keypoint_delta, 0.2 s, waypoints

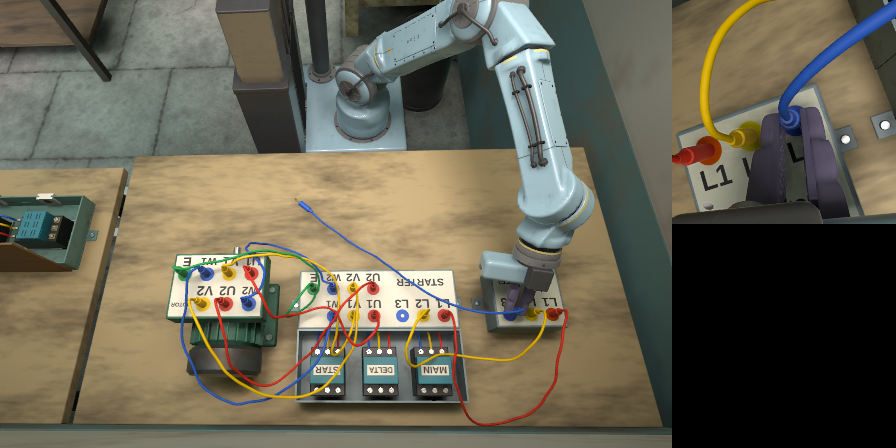R 280 689 142, -11 73 -67, -99 0 17, 10. Base. Camera 779, -4 92 40, 100 4 0

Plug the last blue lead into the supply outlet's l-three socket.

R500502499490500504510500500
